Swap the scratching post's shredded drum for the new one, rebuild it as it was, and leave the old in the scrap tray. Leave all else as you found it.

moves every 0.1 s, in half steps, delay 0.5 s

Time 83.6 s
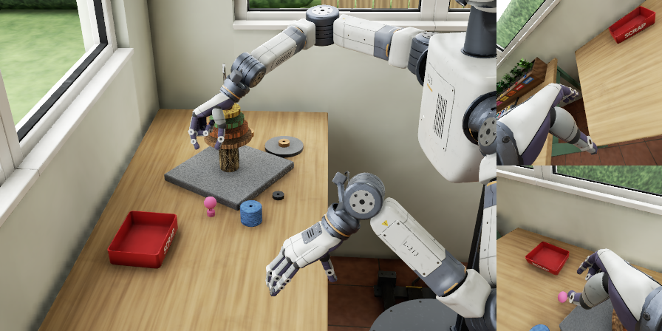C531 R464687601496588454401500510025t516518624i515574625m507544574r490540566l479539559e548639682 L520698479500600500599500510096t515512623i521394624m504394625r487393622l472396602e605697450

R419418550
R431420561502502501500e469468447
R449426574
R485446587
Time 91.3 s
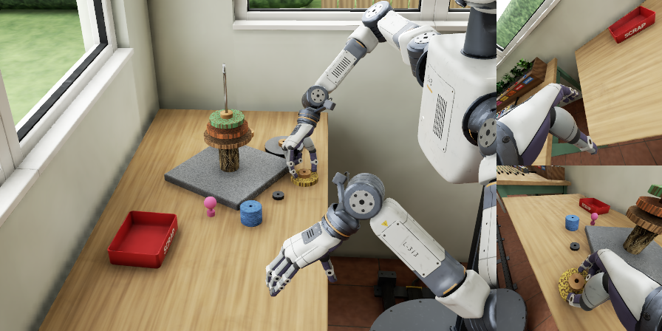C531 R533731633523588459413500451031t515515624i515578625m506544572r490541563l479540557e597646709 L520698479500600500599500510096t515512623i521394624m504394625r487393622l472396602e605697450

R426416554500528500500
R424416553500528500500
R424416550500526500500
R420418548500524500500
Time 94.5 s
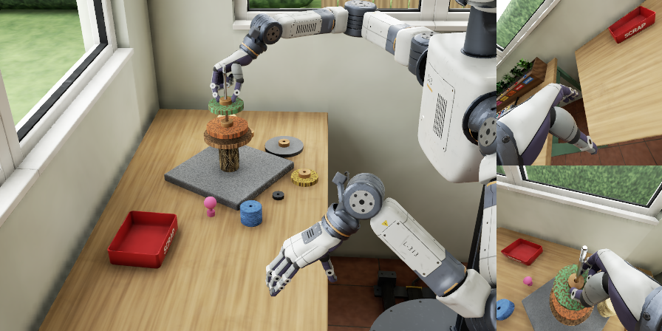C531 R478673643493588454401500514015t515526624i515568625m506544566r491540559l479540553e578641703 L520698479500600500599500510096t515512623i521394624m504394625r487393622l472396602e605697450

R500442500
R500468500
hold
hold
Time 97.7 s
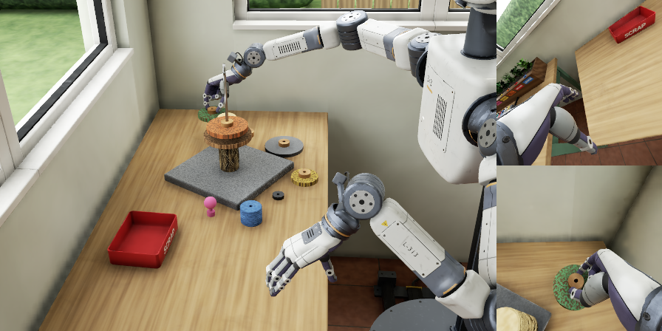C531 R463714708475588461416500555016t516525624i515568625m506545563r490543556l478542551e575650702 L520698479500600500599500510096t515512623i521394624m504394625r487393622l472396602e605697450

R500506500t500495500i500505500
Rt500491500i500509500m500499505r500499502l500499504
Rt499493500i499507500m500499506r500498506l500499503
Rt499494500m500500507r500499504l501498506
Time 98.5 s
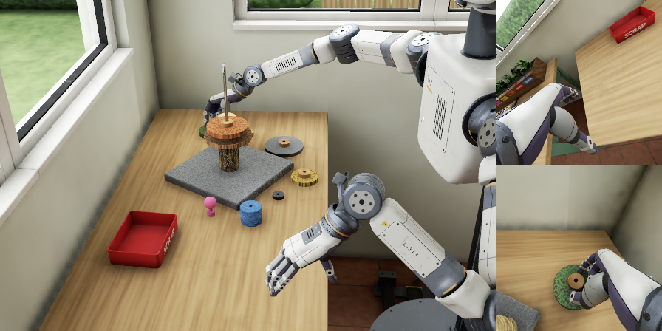C531 R463731711473588462418500557027t516518624i515576626m506544565r490542557l478541553e570659698 L520698478500600500599500510096t515512623i521394624m504394625r487393622l472396602e605697450

R504422486498494499500
R509406470498488499500r500501501l500500501e527454521
R514404450500480500500r500501501
R518408431500476500500
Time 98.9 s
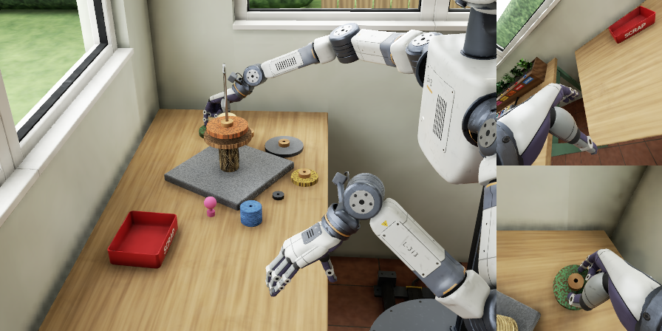C531 R462730711473588462418500557031t515515624i515578626m506544573r490540562l478540557e570658698 L520698479500600500599500510096t515512623i521394624m504394625r487393622l472396602e605697450

R521418417500474500500l501499501
R525426408500474500500
R526436402500476500500
R528444398498478499500
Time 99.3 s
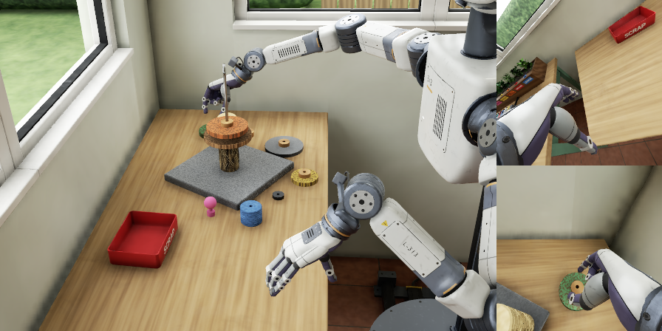C531 R464715707475588460415500553030t515516624i515578626m506544574r490540565l478540558e574652701 L520698479500600500599500510096t515512623i521394624m504394625r487393622l472396602e605697450

R529452396498478499500
R530456392498478499500
R531462390498480499500
R526470387498480499500
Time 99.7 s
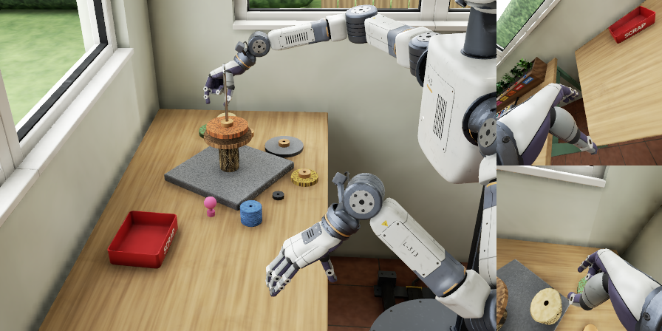C531 R468700691482589457407499537030t515516624i515578626m506544574r490540566l479539560e581646704 L520698479500600500599500510096t515512623i521394624m504394625r487393622l472396602e605697450

R518482387500482500500e483494497
R510500397500486500500e472494492
R501518417
R495528441
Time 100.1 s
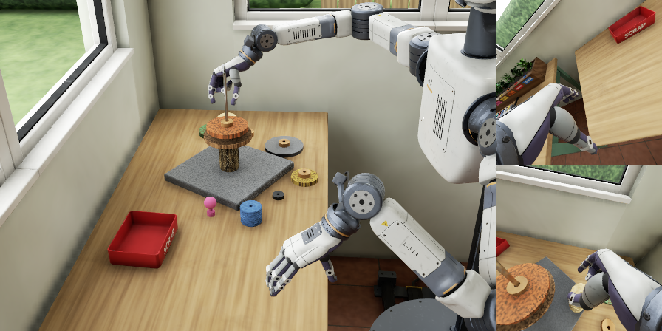C531 R475690670489589455403500524030t515516624i515578626m506544574r490540566l479539560e584644706 L520698479500600500599500510096t515512623i521394624m504394625r487393622l472396602e605697450

R496530467
R498522485t500512500i500488500
R500514496
Rt500504500i500494500
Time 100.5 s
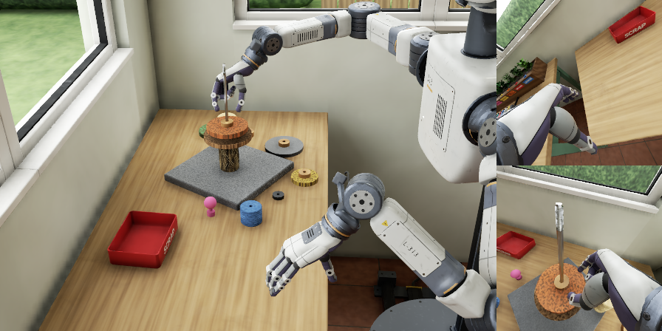C531 R479688650494589454401500514030t515516624i515578626m506544574r490540566l479539560e582643705 L520698478500600500599500510096t515512623i521394624m504394625r487393622l472396602e605697450

R499502502t501506499i501493498m500500499l500500499
Rt501515496i502484495m500500497r500500497l500500498
Rt502525493i503476492l501500497
Rt502525492m500500497r500500497
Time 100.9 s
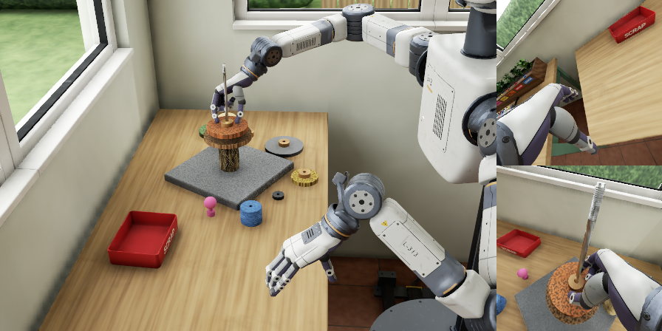C531 R478692643494588454401500513027t515518624i515576626m506544574r490540566l479539560e578644703 L520698479500600500599500510096t515512623i521394624m504394625r487393622l472396602e605697450

R500498500t502526492i504476492m500500497r500500497l501501497
R500490500t502525492i504476492m500500497
R500476500m500500497r500500497l500500498
R500454500m500500497r500500497l500500498
R500436500
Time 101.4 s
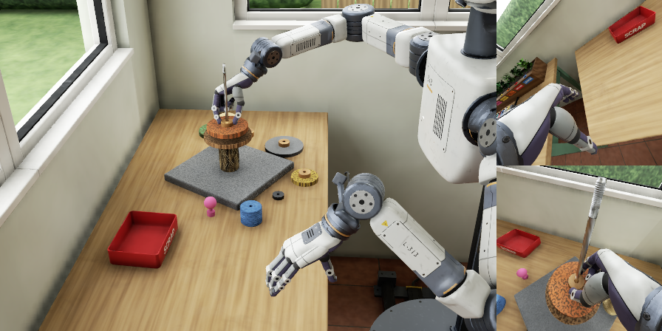C531 R478693643494588454401500513016t515525624i515568625m506544572r490540564l479539558e578644703 L520698479500600500599500510096t515512623i521394624m504394625r487393622l472396602e605697450

R500416500m500500497r499501497l500501498
R500404500
R500398500
R500398500m500501498r500501499l500501499
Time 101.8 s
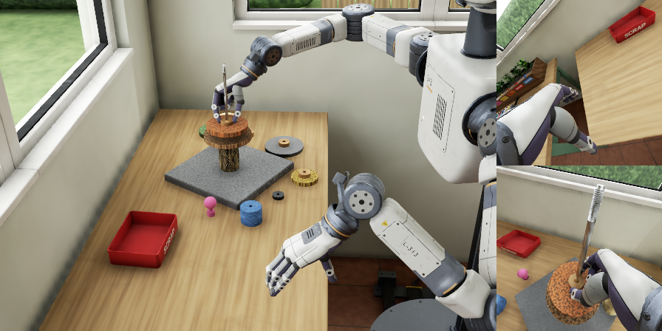C531 R478691643494588454401500513015t515526624i516568625m506544568r491540561l479540555e578644703 L520698479500600500599500510096t515512623i521394624m504394625r487393622l472396602e605697450

R500396500e490472494
R500396500
R500402500t503525492r500502499l500501499
R500410500
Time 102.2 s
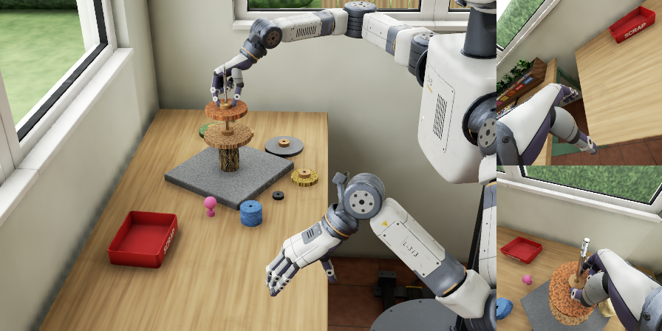C531 R478676643494588454401500514015t515526624i516568625m507544565r490541557l479540552e578642703 L520698479500600500599500510096t515512623i521394624m504394625r487393622l472396602e605697450

R500428500
R500444500
R500468500
R500488500
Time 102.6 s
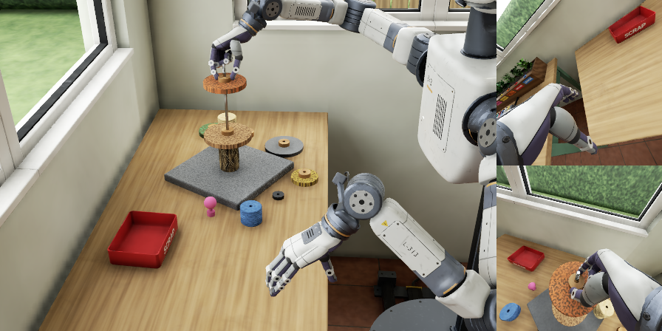C531 R478657643494588454401500513016t515526624i516568625m507545563r490542557l478541552e575637702 L520698479500600500599500510096t515512623i521394624m504394625r487393622l472396602e605697450

hold
hold
R509494512500502500500
R520488528500506500500
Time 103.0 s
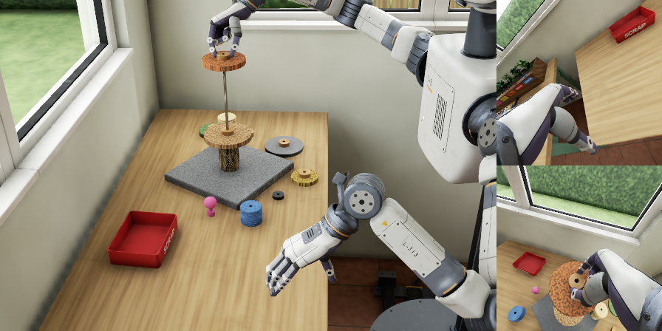C531 R478642643494588454401500513016t515526624i516568625m507545563r490543556l478542551e572633700 L520698479500600500599500510096t515512623i521394624m504394625r487393622l472396602e605697450

R535490554499512502500
R547498573499516502500
R559514589500520500500
R561526593501522498500
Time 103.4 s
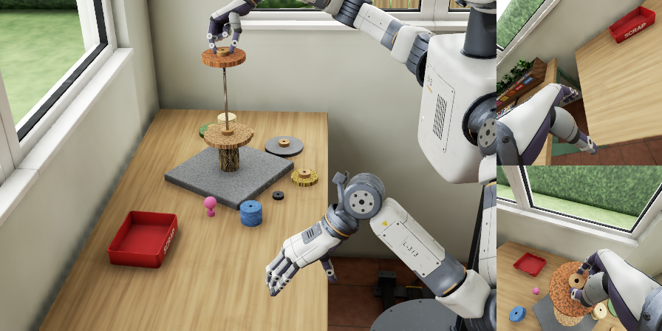C531 R478640644494588454401500514016t515526624i516568625m507545563r490543556l478542551e572633700 L520698479500600500599500510096t515512623i521394624m504394625r487393622l472396602e605697450

R559542591501524498500
R560552587500524500500
R556566582500522500500
R553574576500520500500
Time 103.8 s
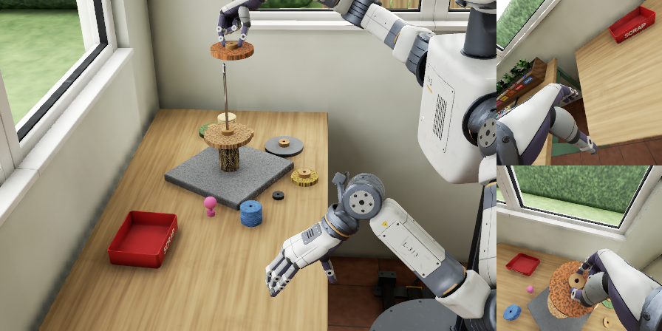C531 R485639655489588454402499522016t515526624i516568625m507545563r490543556l478542551e579634703 L520698478500600500599500510096t515512623i521394624m504394625r487393622l472396602e605697450

R547582570499520497500t504525492i503476492e587524503
R543588565500520500500e581522497
R540592559500520500500e576518494
R539594556500520500500e568514492
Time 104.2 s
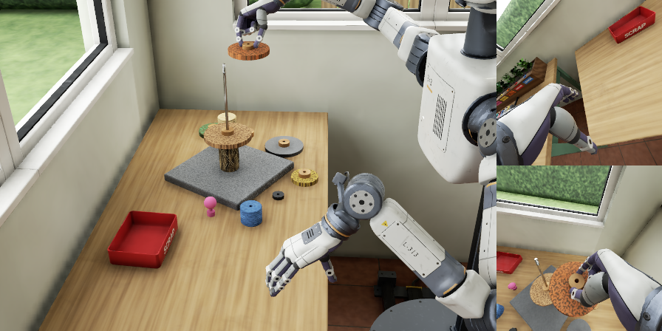C531 R496647672482588457407500537016t515526624i516568625m507545563r490543556l478542551e597640709 L520698478500600500599500510096t515512623i521394624m504394625r487393622l472396602e605697450

R539596556500520500500
R539598556500520500500
R539598556501520498500
R537596555501520498500
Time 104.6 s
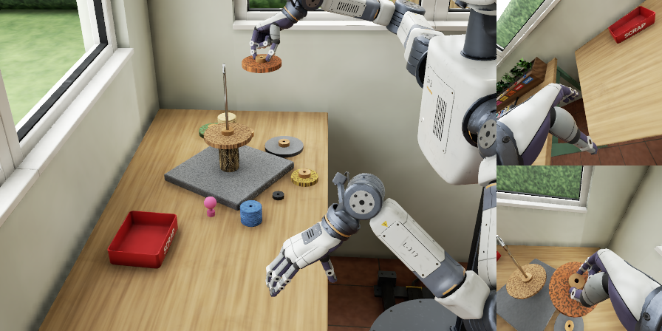C531 R504661685478588459412500548016t515526624i515568625m507545563r490543556l478542551e614644710 L520698479500600500599500510096t515512623i521394624m504394625r487393622l472396602e605697450

R537598555500520500500e534508490
R539598556500522500500
R539598556500522500500
R536598552502520501500
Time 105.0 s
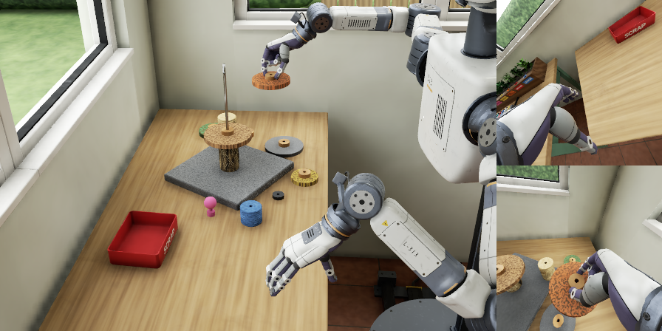C531 R512683697471588462420500561016t516526624i515568625m507545563r490543556l478542551e627646708 L520698479500600500599500510096t515512623i521394624m504394625r487393622l472396602e605697450

R531600546502518501500e504516498
R523600535500514500500e496524500
R514590523e487526502
R507576511t501519495i503482495
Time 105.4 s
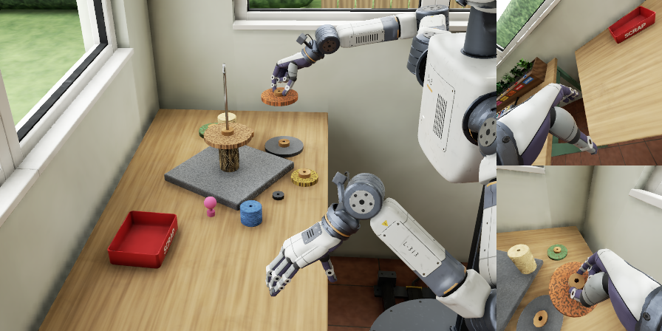C531 R519702708467588467430500571016t516526624i515568625m507545563r490543556l478542551e634647707 L520698479500600500599500510096t515512623i521394624m504394625r487393622l472396602e605697450

R502554504t500507499i501494499
R500534500t500499500i500501500
R500516500t501497500i500503500
Rt501495500i500505500
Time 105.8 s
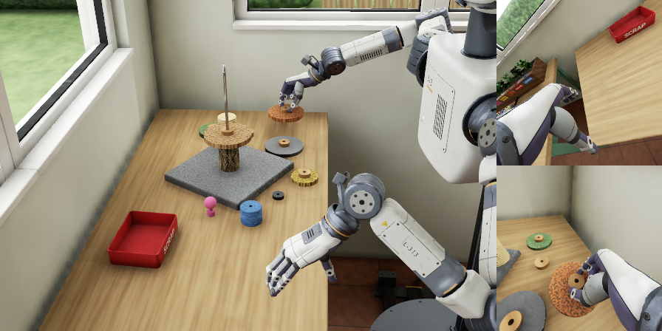C531 R524719716463588470437500578016t516526624i515568625m507545563r490543556l478542551e636650706 L520698479500600500599500510096t515512623i521394624m504394625r487393622l472396602e605697450

Rt500491500i500509500m500499505r500498504l500498503
Ri500507500m500499506l500499503
Rt499496500i500504500m500500506r500498507l501498506
Rm500500506r500500504l501499502
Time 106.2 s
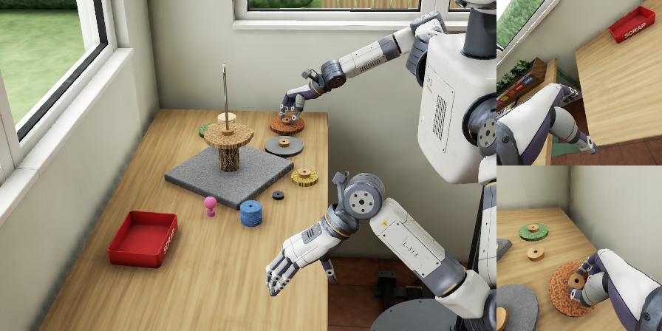C531 R525731717463588470438500578018t515524624i515570625m507545563r490543556l478542551e633653707 L520698479500600500599500510096t515512623i521394624m504394625r487393622l472396602e605697450

R500492500m500500505r500500504l501498504
R500474500m500499504
R493452489500498500500r500500502l500500503
R481436473500492500500r500500502l500500502
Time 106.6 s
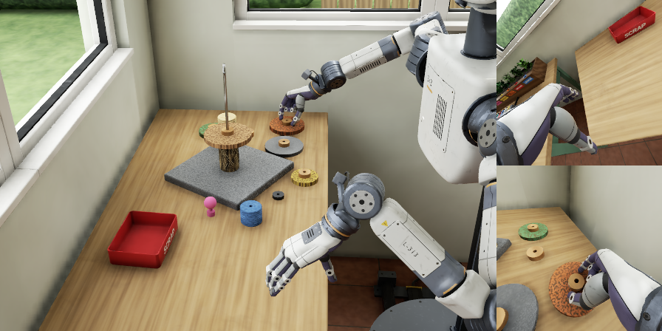C531 R525731717463588471438500578030t515516624i515578625m507544568r490541559l478541553e633653707 L520698479500600500599500510096t515512623i521394624m504394625r487393622l472396602e605697450

R462434451500482500500
R446444430500474500500r500499501
R434452416500470500500e451488512
R431456412500468500500e442494512
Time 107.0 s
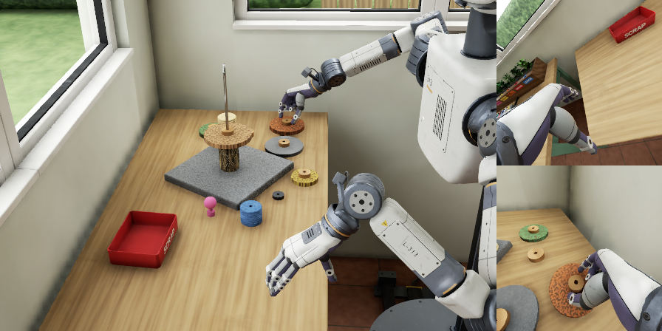C531 R525729717463588471438500578030t515516624i515578625m507544573r490541564l479539557e633653707 L520698479500600500599500510096t515512623i521394624m504394625r487393622l472396602e605697450

R431456412500468500500e437492511
R431458412500468500500e429492509
R432460411500468500500
R431458412500468500500
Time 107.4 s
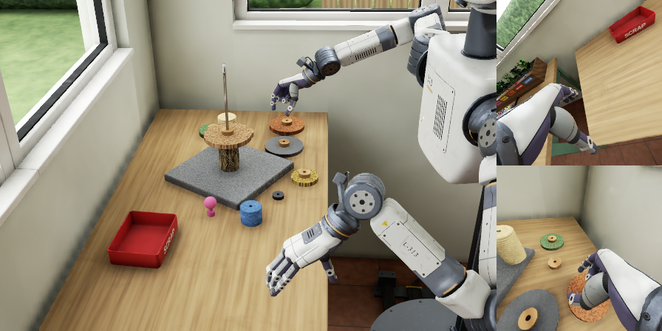C531 R519718709466588467431500572030t515516624i515578625m507543574r490541566l479539559e631648708 L520698478500600500599500510096t515512623i521394624m504394625r487393622l472396602e605697450

R433458413500468500500
R432458411500468500500
R431458410499468502500
R431458412499470502500
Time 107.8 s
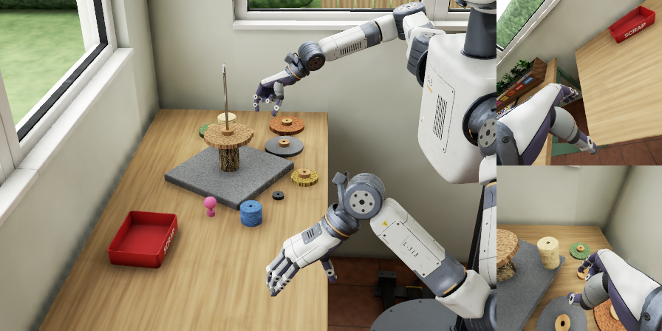C531 R505708689475588460415500553030t515516624i515578625m507543574r490540566l479539559e619646710 L520698479500600500599500510096t515512623i521394624m504394625r487393622l472396602e605697450

R435464410500472500500
R443478405500476500500
R457496409500482500500
R473516424e443490478
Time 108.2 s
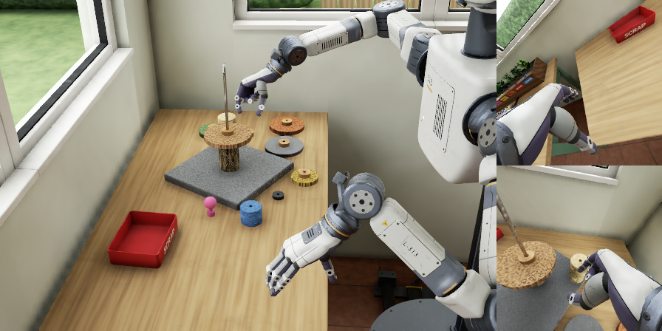C531 R492700672485589456406500533030t515516624i515578625m507543574r490540566l479539559e603644710 L520698479500600500599500510096t515512623i521394624m504394625r487393622l472396602e605697450

R488526446
R495528469
R500522488t500512500i501488500
R499514497
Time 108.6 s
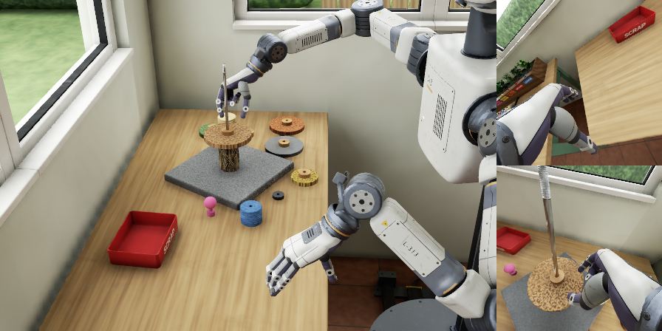C531 R480694653493588454401500516030t515516624i515578625m507543574r490540566l479539559e585641706 L520698479500600500599500510096t515512623i521394624m504394625r487393622l472396602e605697450

Rt500505500i500494500
R500502500t500505499i500495499r500500499l500500499
Rt501515496i502486496m500500497r500500497l501501498
Rt502524492i503477492l501500497
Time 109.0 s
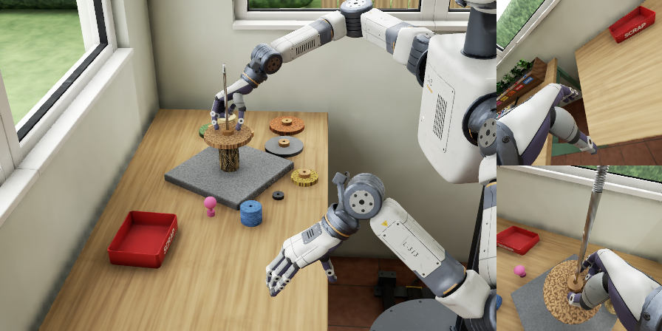C531 R478699644494588454401500514030t515516624i515578625m507543574r490540566l479539559e577640703 L520698478500600500599500510096t515512623i521394624m504394625r487393622l472396602e605697450

Rm500500497r500500497l501501497
R500498500t502525492i503476492m500500497r500500497
R500488500i504476492m500500497r500500497l500500498
R500472500m500500497r500500497l500500498
R500446500m500500497r500500497l500500498
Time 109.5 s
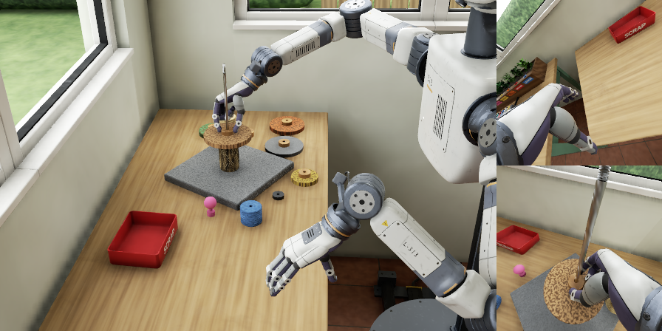C531 R478700643494588454401500514016t515525624i515569625m507543573r490540565l479539558e576641703 L520698478500600500599500510096t515512623i521394624m504394625r487393622l472396602e605697450

R500424500
R500402500m500500497r500501498l500501498
R500394500
R500386500
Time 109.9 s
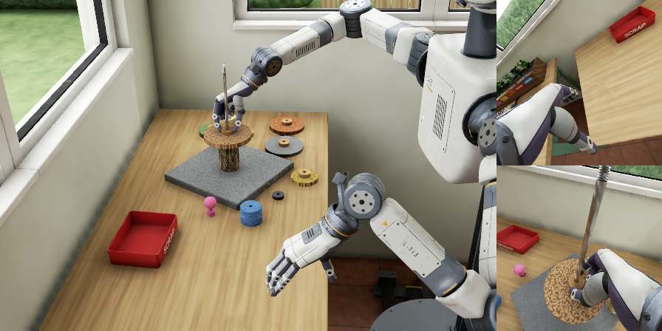C531 R478699643494588454401500514015t515526624i515568625m507543569r490540561l479540555e576640703 L520698479500600500599500510096t515512623i521394624m504394625r487393622l472396602e605697450

R500386500m500501498r499501499l500501499e498470496
R500386500
R500388500
R500392500m500501499r500501499
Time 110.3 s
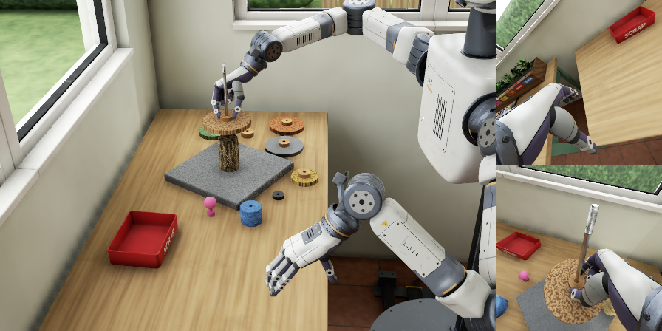C531 R478686643493588454401500514015t515526624i515568625m507543566r491540558l479540553e578638703 L520698479500600500599500510096t515512623i521394624m504394625r487393622l472396602e605697450

R498398499
R498416499
R501436498
R500466500500498500500
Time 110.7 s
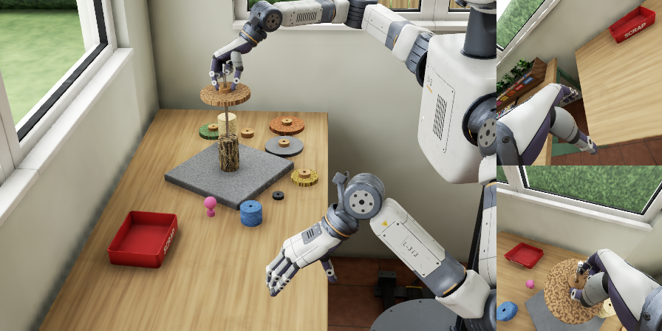C531 R478667644493588454401500514015t515526624i515568625m507544564r490541557l478541552e578633703 L520698479500600500599500510096t515512623i521394624m504394625r487393622l472396602e605697450

hold
hold
R500500500
hold
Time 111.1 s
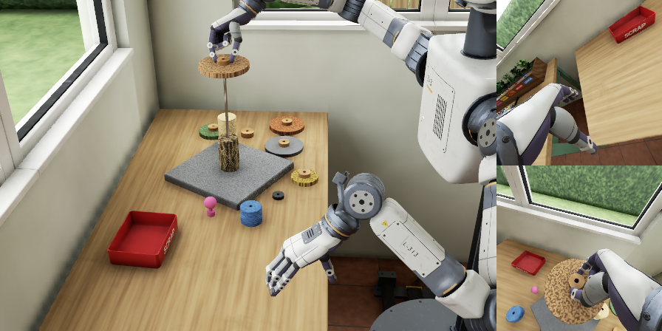C531 R478646643493588454401500514016t515526624i515568625m507545562r490542556l478541551e575629701 L520698479500600500599500510096t515512623i521394624m504394625r487393622l472396602e605697450

R501496491
R501490475500502500500
R502488450e486480489
R501492424500504500500e476472481
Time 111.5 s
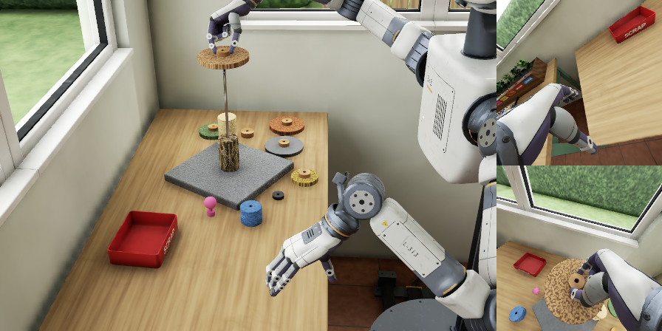C531 R478640643494588454401500513016t515526624i515568625m507545562r490542556l478541551e574627700 L520698479500600500599500510096t515512623i521394624m504394625r487393622l472396602e605697450

R502506403500504500500
R502520392500504500500
R503534390500504500500
R504546393500504500500
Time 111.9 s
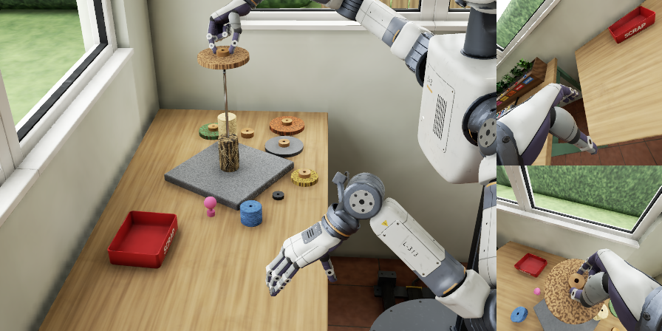C531 R478639641494588454401500514016t515526624i515568625m507545562r490542556l478541551e573627700 L520698479500600500599500510096t515512623i521394624m504394625r487393622l472396602e605697450

R503560397500504500500e454488463
R504568404500504500500
R504578412500504500500
R503586418500504500500
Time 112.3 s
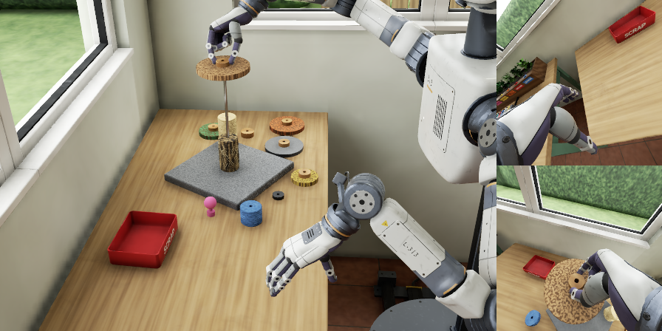C531 R479641622492588454401500516016t515526624i515568625m507545562r490542556l478541551e567622695 L520698478500600500599500510096t515512623i521394624m504394625r487393622l472396602e605697450

R502592427497504501500
R503594429497504501500e453520458
R503598432500504500500e452522452
R502598431500504500500e448530446
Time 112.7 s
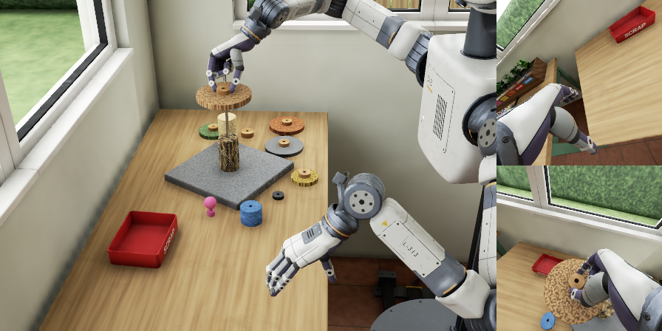C531 R479653602491589454402500519016t515526624i515568625m507545562r490542556l478541551e558620688 L520698478500600500599500510096t515512623i521394624m504394625r487393622l472396602e605697450

R501598433500504500500e449538441
R501596433500504500500e452544441
R503598432500504500500e453548435
R502596434500506500500e456552429
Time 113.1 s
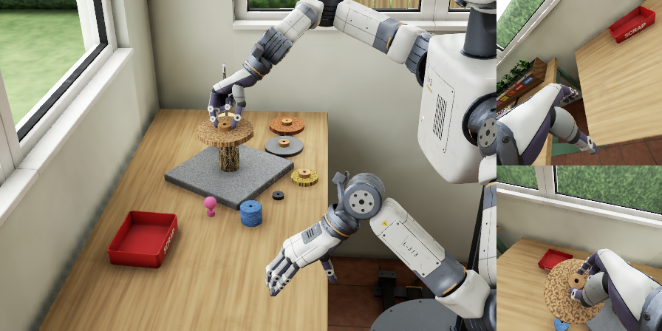C531 R480671588490588454402500522016t515526624i515568625m507545562r490542556l478541551e549624680 L520698479500600500599500510096t515512623i521394624m504394625r487393622l472396602e605697450

R502596434e463556434
R502596434500504500500e466558428
R503600441500504500500e474566431
R502600450e481566438
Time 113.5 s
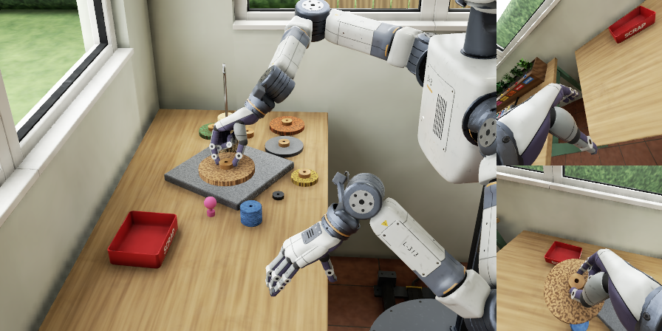C531 R480690574489588454403500524016t515526624i515568625m507545562r490542556l478541551e539630669 L520698479500600500599500510096t515512623i521394624m504394625r487393622l472396602e605697450

R502598466499502502500e489562452
R502586480
R500564493t501513497i502488497
R499544497t501500500i500499500
